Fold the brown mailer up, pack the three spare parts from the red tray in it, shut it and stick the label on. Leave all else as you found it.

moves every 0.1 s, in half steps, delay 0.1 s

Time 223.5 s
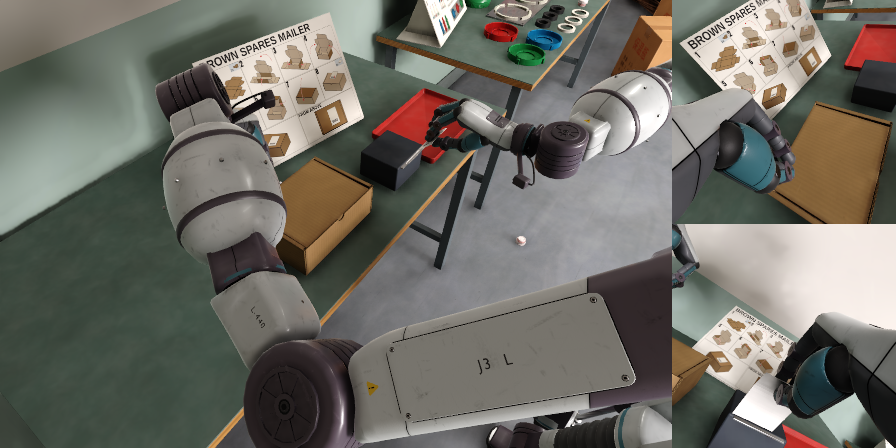C547 R552642449442568545446427542000t522550652i530566654m506568653e697607472 L464639417528596492517486402000t521451653i530436654m506437654e494609295

R395462460504500506500e392570478
R393472460506500506500e387566472
R392482457506500506500e386562468
R392490457504500506500e388556464
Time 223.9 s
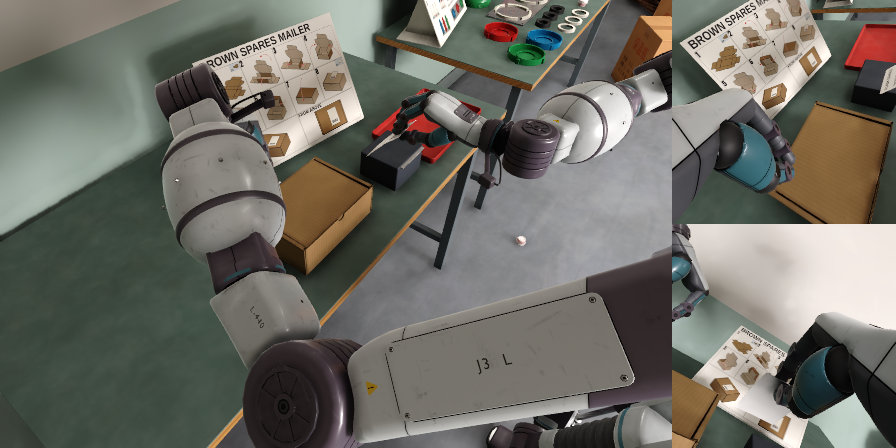C547 R532633441440564547449423540000t522550652i530566654m506568653e676621468 L464639417528596491517486402000t521451653i530436654m506437654e494609295

R389496458504500508500e389548460
R389504458506500508500e394542458
R392516457506498508500e397538454
R396530458504498506500e405534451
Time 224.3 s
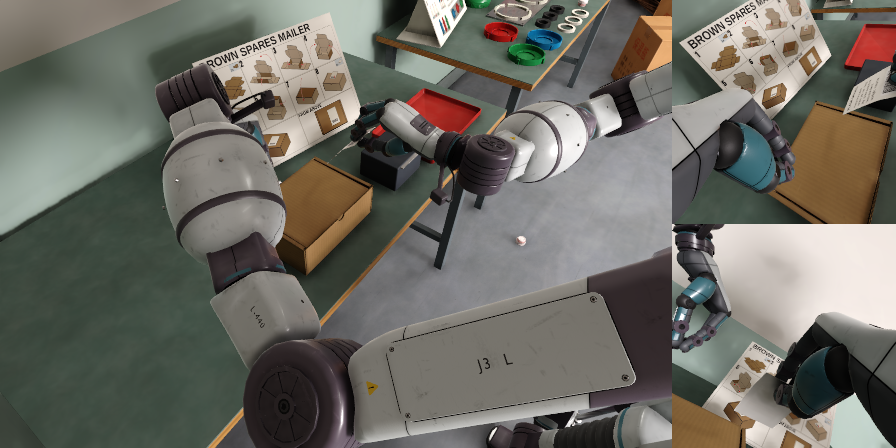C547 R510631433437560550453420537000t522550652i530566654m506568653e654631459 L464639417528596491517486402000t521451653i530436654m506437654e494609295

R405538461504498506500e417528450
R440526472e448516466
hold
R502504501
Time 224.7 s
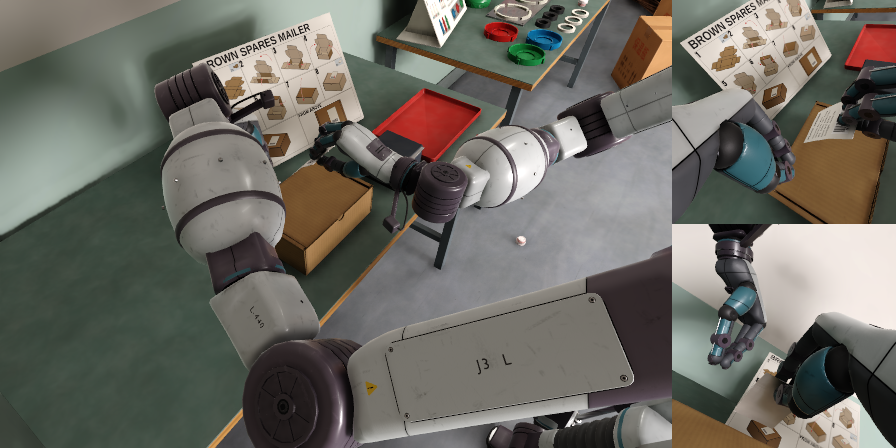C547 R491637425435556551456417534000t522550652i530566654m506568653e637637450 L464639417528596492517487402000t521451653i530436654m506437654e494609295

hold
hold
hold
hold
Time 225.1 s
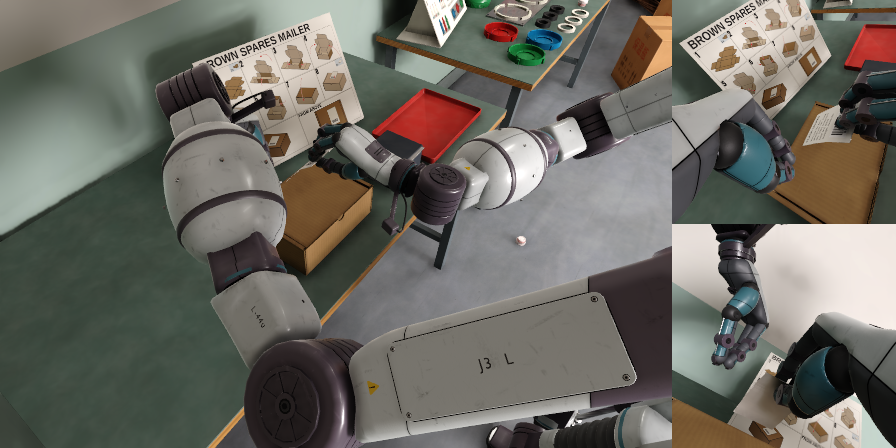C547 R491637425435556551456417534000t522550652i530566654m506568653e637637450 L464639417528596492517486402000t521451653i530436654m506437654e494609295

R500502500
hold
hold
hold
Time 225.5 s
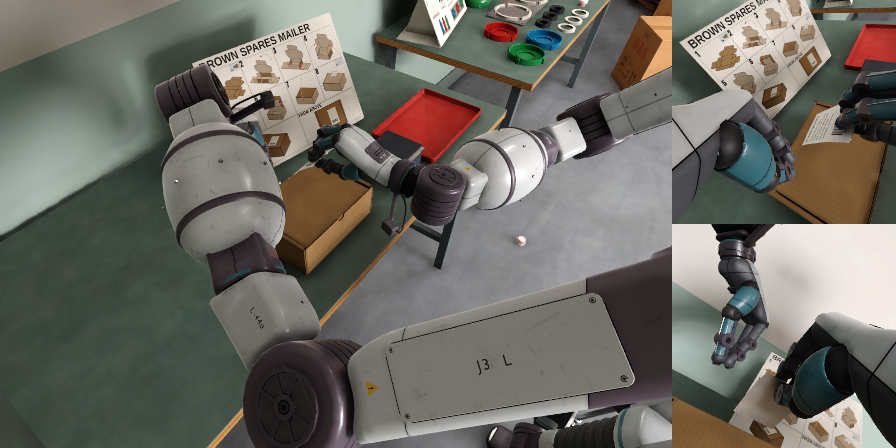C547 R491637425435556551456417534000t522550652i530566654m506568653e637637450 L464639417528596492517486402000t521451653i530436654m506437654e494609295

hold
R500510500 L514504521
R500516500497502501500 L526506542
R499522502497502503500 L537508556
R499520504497502503500 L535504555
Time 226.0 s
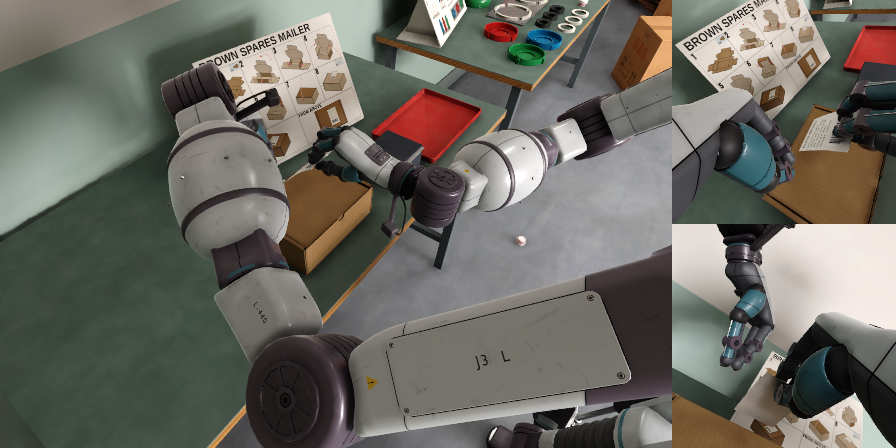C547 R491639424435556551456417535000t522550652i530566654m506568653e637637449 L467640421528596492517487402000t521451653i530436654m506437654e495610298

R499520502 L535506553
R498520499497500501500 L535506553500498500500
R500520500497500501500e501502498 L534506553
R500520500497500503500e501502498 L532508550
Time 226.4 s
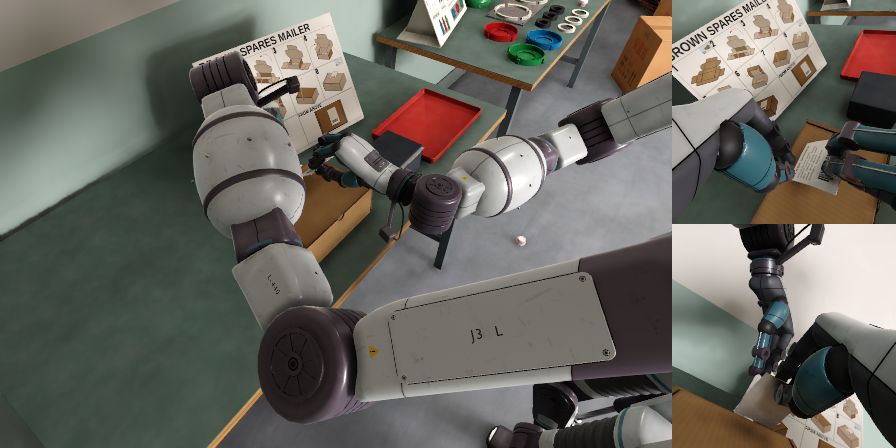C547 R491643425434556551458417537000t522550652i530566654m506568653e638639448 L473641432528596491517486402000t521451653i530436654m506437654e496611307

R505522497 L527518528
R509526492 L522526505
R514526488 L514530488
R514526488 L513530485
